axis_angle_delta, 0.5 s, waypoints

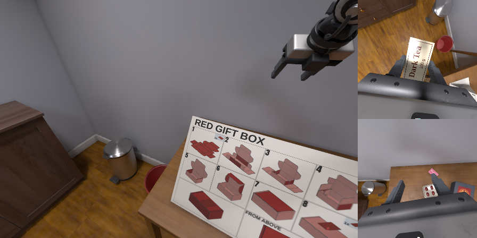R 442 -448 374, 55 -32 -77, -50 -87 0, 70. L 468 390 348, 23 6 -97, 27 -96 0, 57. Base. Head -14 34. Camera 126 -22 492, 80 -20 -56, -25 -97 0

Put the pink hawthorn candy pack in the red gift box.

right position: 1.7 -11.4 -15.5; rotation: 0.06 0.27 0.96 27.2
left position: 0.0 0.0 0.0; gripper: 4.4
base: 0.0 0.0 0.0
